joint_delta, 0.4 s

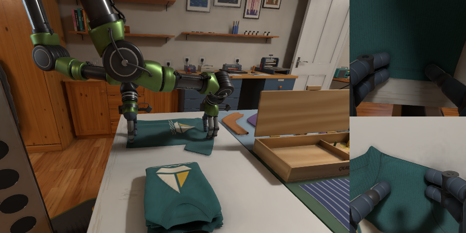R joints 21 13 70 40 -77 94, 542 -328 18, 0 0 -100, -54 -84 0, 43, tips 0 -31 145, 12 30 146, -12 30 146. L joints -54 1 84 39 -73 103, 268 -148 18, 0 0 -100, -55 -84 0, 44, tips 0 31 146, 12 -30 146, -12 -30 147. Torso joints 738. Base. Camera -39 -719 362, 64 67 -37, 73 -68 3

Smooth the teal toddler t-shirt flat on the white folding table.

R501498500501501497466t500518496i500485498m500485497 L500499496500503498467t500482496i500515497m500515497
